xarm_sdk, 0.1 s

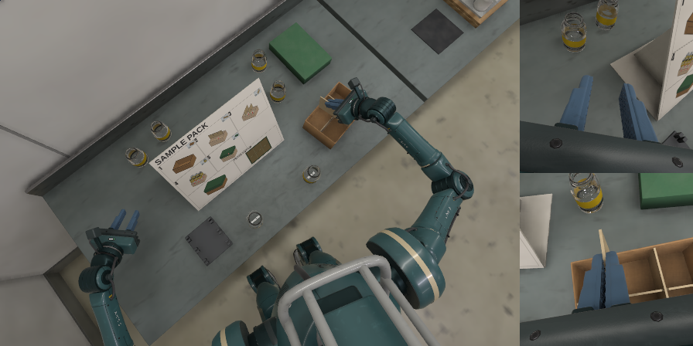R 542 -387 162, 65 22 -73, 34 -94 1, 2. L 526 348 207, 66 -46 -59, -57 -82 1, 30. Base. Camera 270 49 1121, 18 -11 -98, -50 -87 0
right.set_servo_cartesian([542.3, -387.1, 162.0, 178.9, -43.5, 20.5])
right.set_gripper_position(16)
left.set_servo_cartesian([526.4, 348.2, 207.2, 179.2, -54.1, -34.0])
left.set_gripper_position(232)
base.move(0.0, 0.0, 0.0)

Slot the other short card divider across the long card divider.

right.set_servo_cartesian([541.5, -386.6, 156.0, 179.0, -43.5, 20.5])
right.set_gripper_position(0)
left.set_servo_cartesian([526.4, 348.2, 207.2, 179.2, -54.1, -33.9])
